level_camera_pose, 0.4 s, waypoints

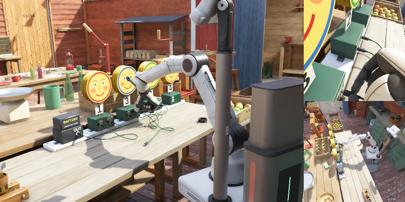R -86 560 1807, -37 91 17, 68 14 72, 0, tips 24 51 155, 26 77 157, 9 64 91, -14 61 81, -31 59 73. Base. Camera 609, -1 26 97, 100 3 0
R479640702463591517568514572000t500500500i500500500m500500500r500500500l500500500 B500500500

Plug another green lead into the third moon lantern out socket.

R477639703463591517568514572000t503522489i504478486m500500499r500500499l500501499
